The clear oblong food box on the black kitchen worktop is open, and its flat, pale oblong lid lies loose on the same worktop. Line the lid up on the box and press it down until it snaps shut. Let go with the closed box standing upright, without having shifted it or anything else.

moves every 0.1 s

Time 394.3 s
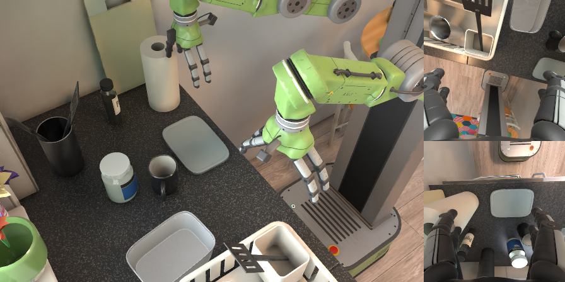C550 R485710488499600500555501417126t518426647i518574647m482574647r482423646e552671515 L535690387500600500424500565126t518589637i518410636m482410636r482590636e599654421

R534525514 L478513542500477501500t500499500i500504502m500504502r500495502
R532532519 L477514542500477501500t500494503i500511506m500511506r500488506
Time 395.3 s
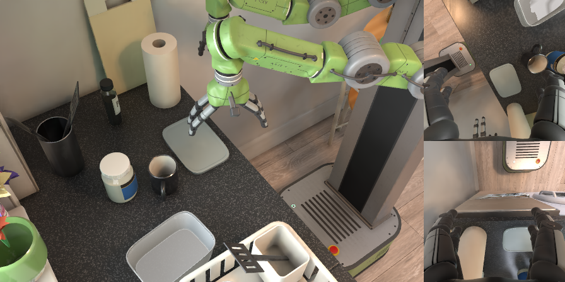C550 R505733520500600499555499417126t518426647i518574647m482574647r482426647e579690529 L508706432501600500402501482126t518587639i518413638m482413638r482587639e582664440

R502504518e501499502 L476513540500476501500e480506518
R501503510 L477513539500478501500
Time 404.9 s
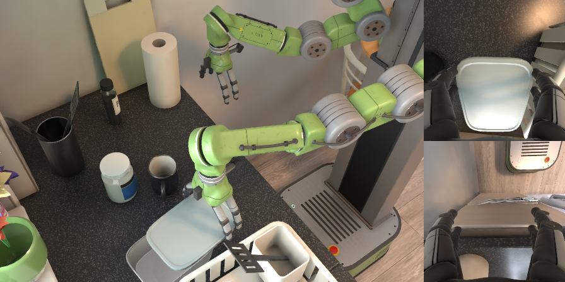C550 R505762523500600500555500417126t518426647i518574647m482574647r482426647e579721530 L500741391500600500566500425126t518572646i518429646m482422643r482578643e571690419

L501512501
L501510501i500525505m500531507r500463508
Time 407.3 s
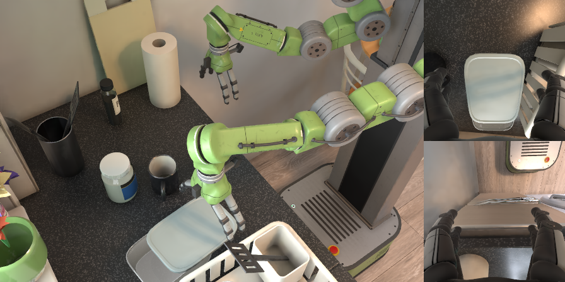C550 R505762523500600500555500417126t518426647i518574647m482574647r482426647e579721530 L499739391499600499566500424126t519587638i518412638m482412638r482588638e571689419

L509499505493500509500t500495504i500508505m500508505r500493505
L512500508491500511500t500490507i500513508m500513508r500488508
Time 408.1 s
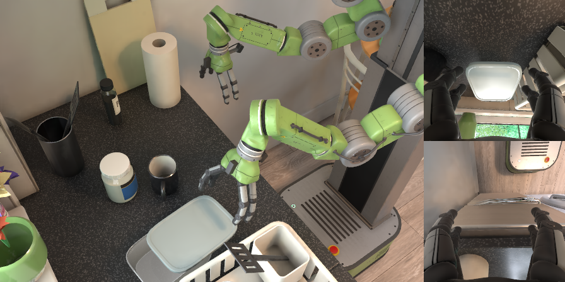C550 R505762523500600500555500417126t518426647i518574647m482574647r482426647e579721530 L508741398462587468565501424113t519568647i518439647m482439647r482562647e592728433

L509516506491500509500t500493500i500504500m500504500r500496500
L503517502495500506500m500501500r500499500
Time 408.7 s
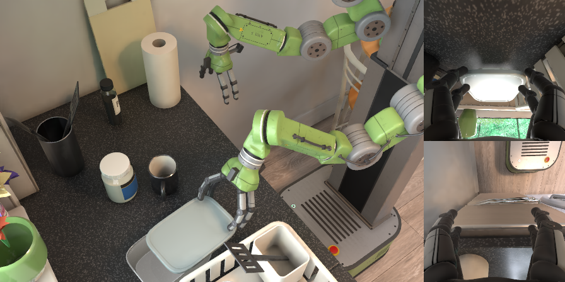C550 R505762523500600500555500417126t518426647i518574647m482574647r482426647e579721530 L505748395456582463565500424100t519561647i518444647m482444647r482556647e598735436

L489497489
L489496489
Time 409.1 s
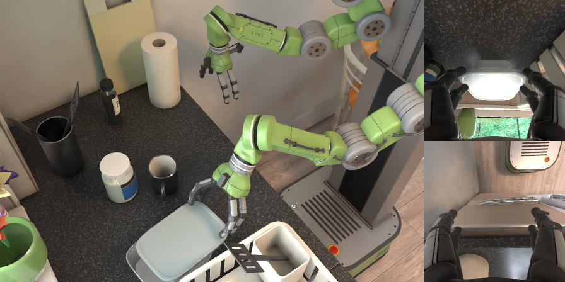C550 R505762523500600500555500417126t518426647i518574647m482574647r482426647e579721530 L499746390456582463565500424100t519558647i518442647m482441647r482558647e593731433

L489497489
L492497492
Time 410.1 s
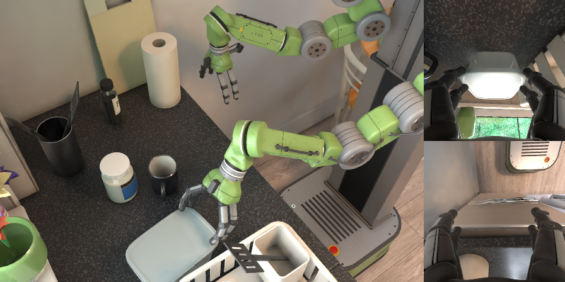C550 R505762523500600500555500417126t518426647i518574647m482574647r482426647e579721530 L494746386456582463565500424100t519558647i518442647m482441647r482558647e589727431

L501499500
L500499499
hold
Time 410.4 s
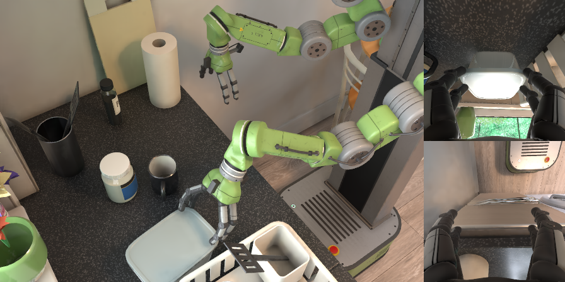C550 R505762523500600500555500417126t518426647i518574647m482574647r482426647e579721530 L494746386456582463565500424100t519558647i518442646m482441647r482558647e589726430

hold
hold
L501499499
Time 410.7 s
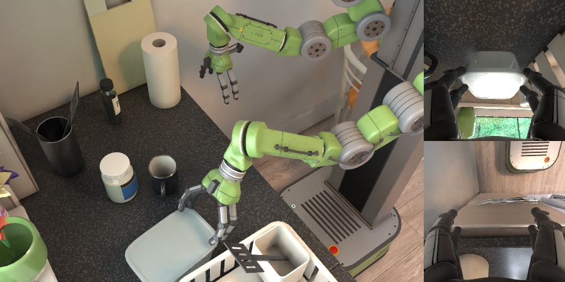C550 R505762523500600500555500417126t518426647i518574647m482574647r482426647e579721530 L494746386456582463565500424100t519558647i518442646m482441647r482558647e589726430

L501499498500501500500
L500499498
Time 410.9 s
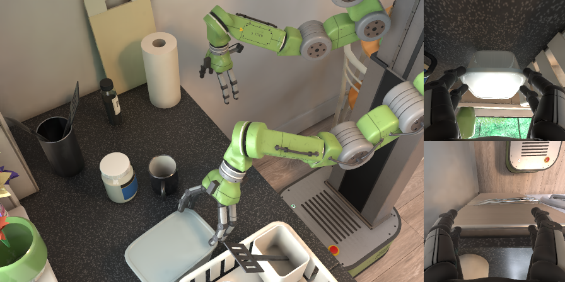C550 R505762523500600500555500417126t518426647i518574647m482574647r482426647e579721530 L494746385456582463564500424100t519558647i518442646m482441647r482558647e589726430

L500500498500501500500
L501500498
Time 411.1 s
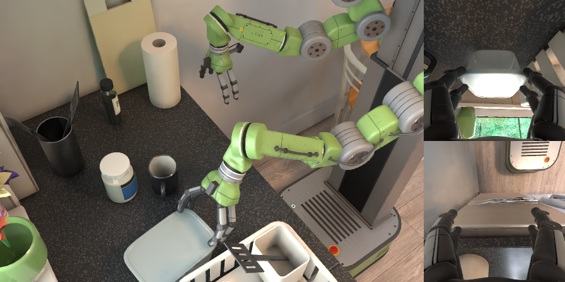C550 R505762523500600500555500417126t518426647i518574647m482574647r482426647e579721530 L493746385456582463564500423100t519558647i518442646m482441647r482558647e588726430

hold
hold
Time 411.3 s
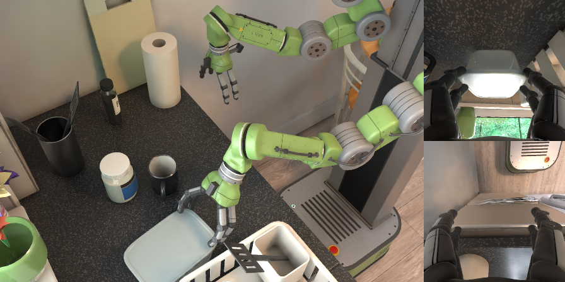C550 R505762523500600500555500417126t518426647i518574647m482574647r482426647e579721530 L493746385456582463564500423100t519558647i518442646m482441647r482558647e588726430

hold
L502490501
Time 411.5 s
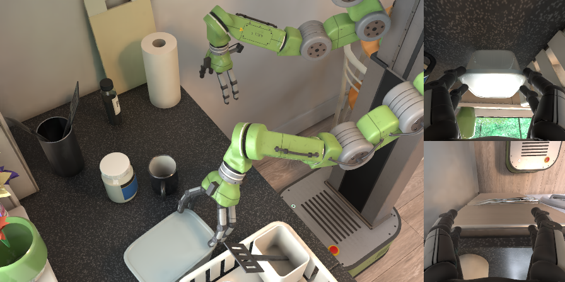C550 R505762523500600500555500417126t518426647i518574647m482574647r482426647e579721530 L493746385456582463564500423100t519558647i518442646m482441647r482558647e588726430

L502482501
L493484494
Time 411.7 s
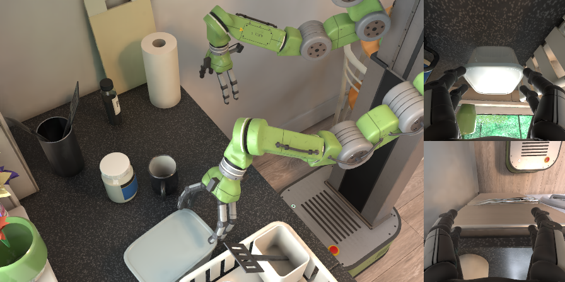C550 R505762523500600500555500417126t518426647i518574647m482574647r482426647e579721530 L493741385456582463564500423100t519558647i518442646m482441647r482558647e588725429

L483491485m500501500
L477495480
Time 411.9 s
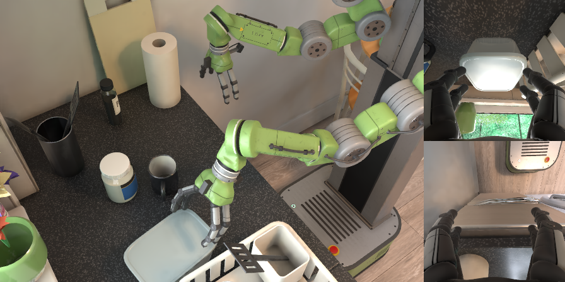C550 R505762523500600500555500417126t518426647i518574647m482574647r482426647e579721530 L488740381456582463564500423100t519558647i518442646m482442647r482558647e584720428

L475498479
L475499479
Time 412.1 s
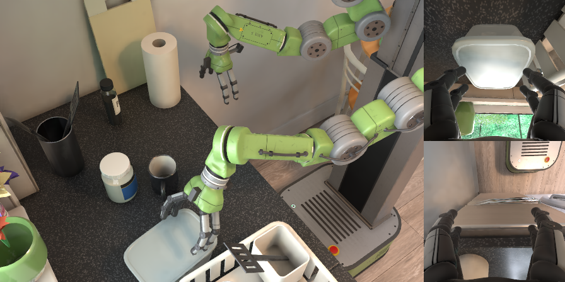C550 R505762523500600500555500417126t518426647i518574647m482574647r482426647e579721530 L482740376456582463564500423100t519558647i518442646m482442647r482558647e580714425

L477500480
L483504485
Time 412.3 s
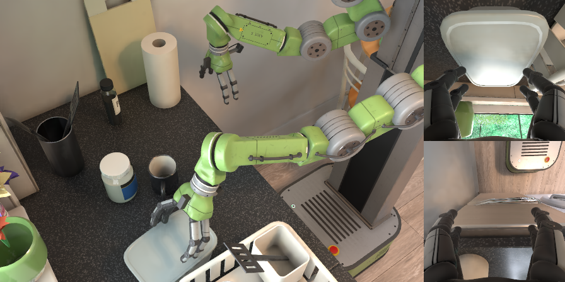C550 R505762523500600500555500417126t518426647i518574647m482574647r482426647e579721530 L477740372456582463564500423100t519558647i518442646m482442647r482558647e576707422

L491509490
L497511495
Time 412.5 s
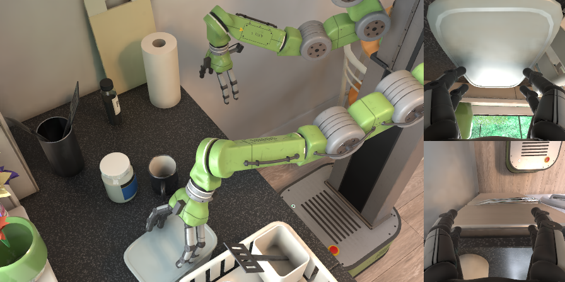C550 R505762523500600500555500417126t518426647i518574647m482574647r482426647e579721530 L475742370456582463564500423101t519558647i518441646m482442647r482558647e575703421

L500510499
L502515500i500501500
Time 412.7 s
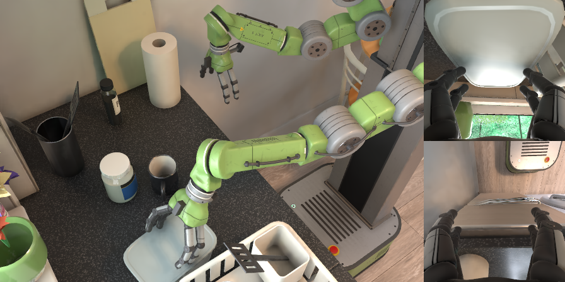C550 R506761524500600500555500417126t518426647i518574647m482574647r482426647e579721530 L475742370455581463564500423101t518559646i518441646m482442647r482558647e574702421

L502519500i500501501
L502523500
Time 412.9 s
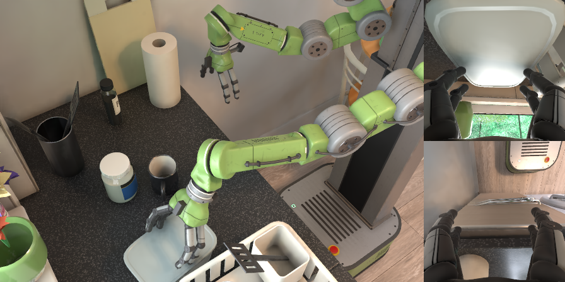C550 R506761524500600500555500417126t518426647i518574647m482574647r482426647e579721530 L475743370455581463564501423102t518559646i518442646m482442647r482558647e574702421

L501526499t500498501
L502527499
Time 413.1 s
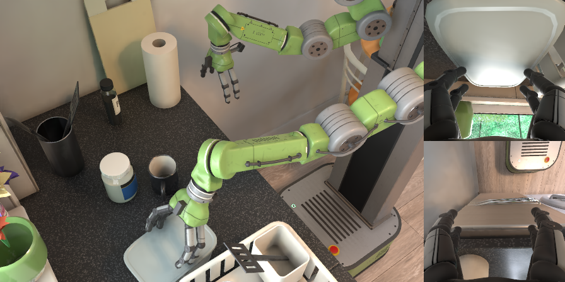C550 R506761524500600500555500417126t518426647i518574647m482574647r482426647e579721530 L475743370454581463564501423102t518560646i518442646m482442647r482558647e574702421

L502528499t501497501
L501529499
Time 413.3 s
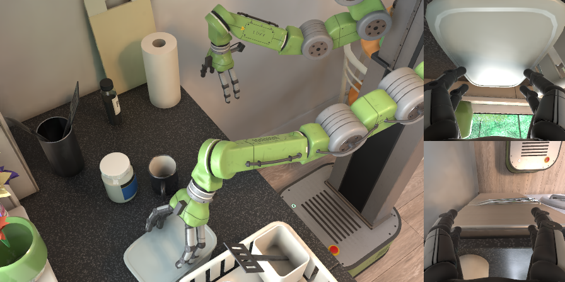C550 R506761524500600500555500417126t518426647i518574647m482574647r482426647e579721530 L475743370454581463564501424102t517560646i518442646m482442647r482558647e574702421

Lt502497501
hold
Lt502496502i500500502
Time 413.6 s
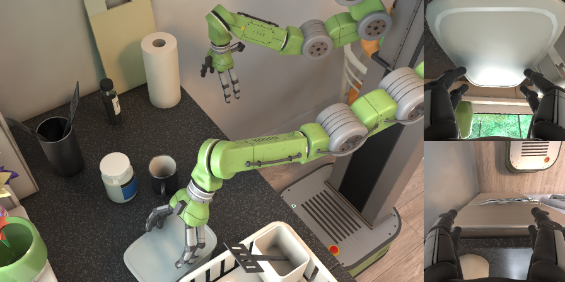C550 R506761524500600500555500417126t518426647i518574647m482574647r482426647e579721530 L475743370454581463564501423102t518560646i518442646m482442647r482558647e574702421

L502527498t502495502
L502518498
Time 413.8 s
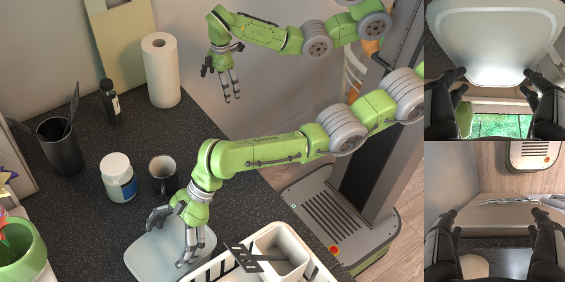C550 R506761524500600500555500417126t518426647i518574647m482574647r482426647e579721530 L475743370454581463564501423101t518559647i518442647m482442647r482558647e574702421

L501507499t502495501
L501492499t502496501
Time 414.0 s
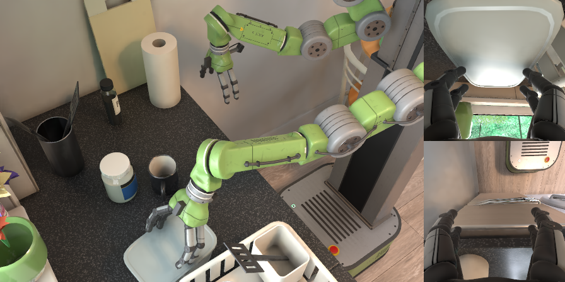C550 R505762523500600500555500417126t518426647i518574647m482574647r482426647e579721530 L475743370456582464564500423100t519558647i518441647m482442647r482558647e574702420

L502477501
L507465507t501500500i500501500
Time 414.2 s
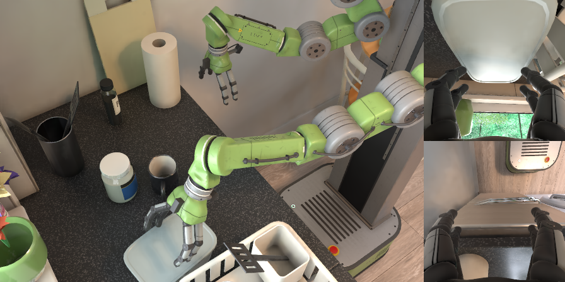C550 R505762523500600500555500417126t518426647i518574647m482574647r482426647e579721530 L475737370456582464564500423097t520555648i518442648m482442647r482558647e574701420

L516465515t499502499i500500499
L523473520t499503499
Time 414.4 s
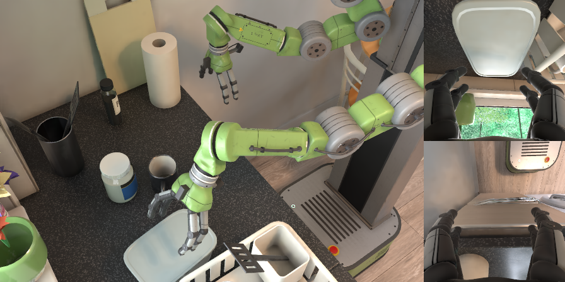C550 R505762523500600500555500417126t518426647i518574647m482574647r482426647e579721530 L479729374455582463564500423098t519556647i518443647m482442647r482558647e575703422

L527482524
L528488526
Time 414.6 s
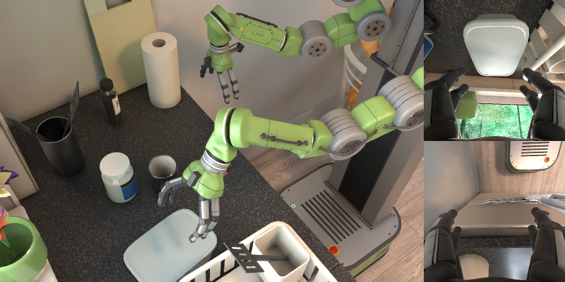C550 R506761523500600500555500417126t518426647i518574647m482574647r482426647e579721530 L485726380455581463564500423099t519557647i518442647m482442647r482558647e578709424

L526490525
L522492521
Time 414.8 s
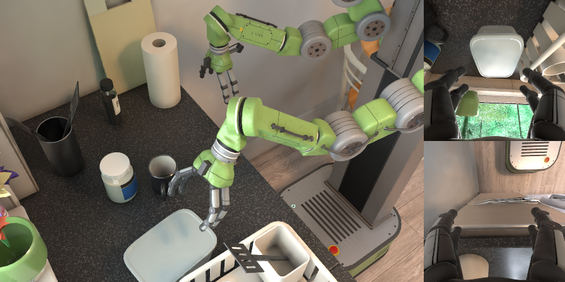C550 R505762523500600500555500417126t518426647i518574647m482574647r482426647e579721530 L490724385455581463564500423100t519558647i518442647m482442647r482558647e580713427

L517493516
L510496509
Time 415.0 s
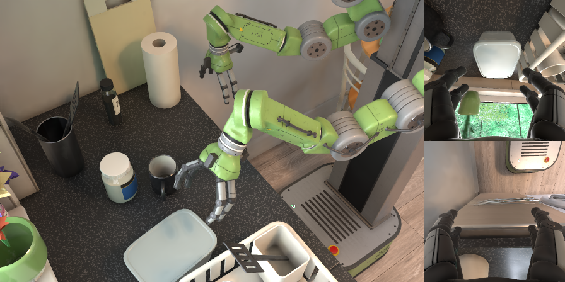C550 R505762523500600500555500417126t518426647i518574647m482574647r482426647e579721530 L493723388455581463564500423100t519558647i518442647m482442647r482558647e582715429

hold
hold
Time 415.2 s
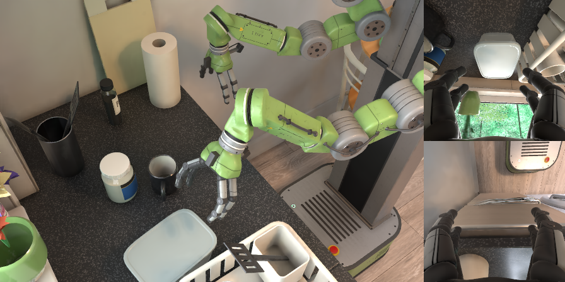C550 R505762523500600500555500417126t518426647i518574647m482574647r482426647e579721530 L493723388455582463564500423100t519558647i518442647m482442647r482558647e582716429

hold
hold
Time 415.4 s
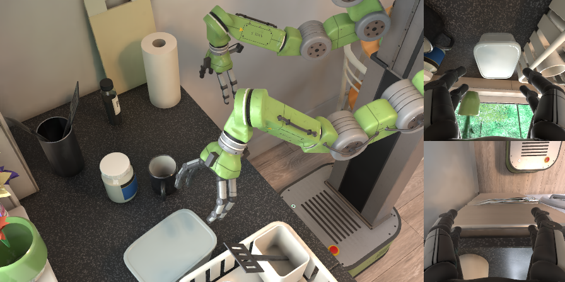C550 R505762523500600500555500417126t518426647i518574647m482574647r482426647e579721530 L493723388456582463564500423100t519558647i518442647m482442647r482558647e582715429

L502499500
hold
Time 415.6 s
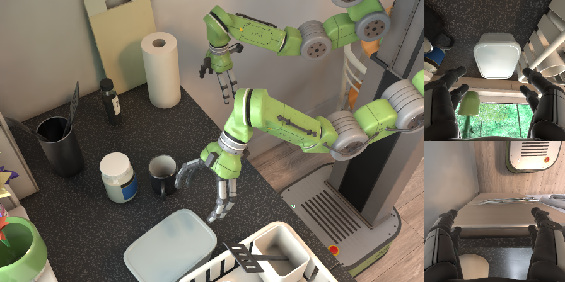C550 R505762523500600500555500417126t518426647i518574647m482574647r482426647e579721530 L493723388456582463564500423100t519558647i518442647m482442647r482558647e582715429

hold
hold
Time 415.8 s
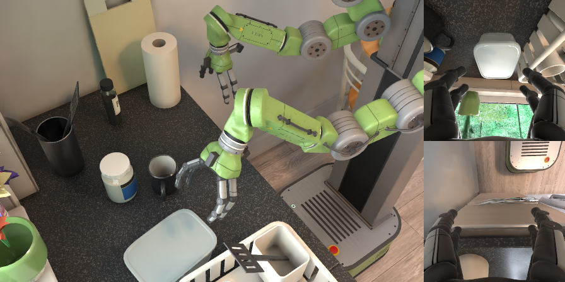C550 R505762523500600500555500417126t518426647i518574647m482574647r482426647e579721530 L493723388456582463564500423100t519558647i518442647m482442647r482558647e582715429

hold
hold
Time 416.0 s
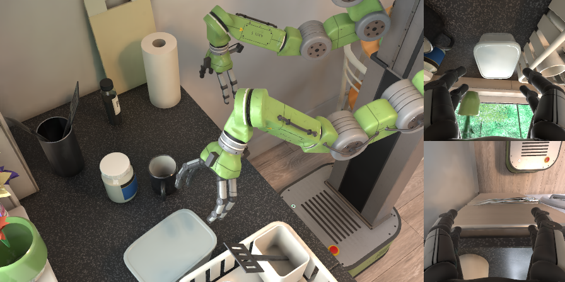C550 R505762523500600500555500417126t518426647i518574647m482574647r482426647e579721530 L493723388456582463564500423100t519558647i518442647m482442647r482558647e582715429

done
